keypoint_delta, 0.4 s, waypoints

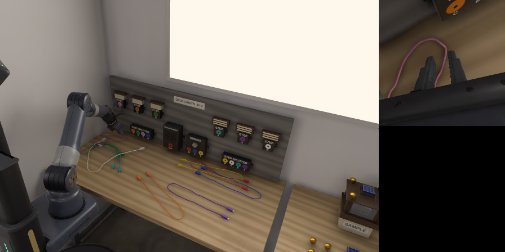R -412 979 1616, 29 88 37, 78 0 -62, 23. Base. Camera 1037, 2 49 87, 100 -4 0

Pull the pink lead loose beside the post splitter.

R500540529544501475515501452
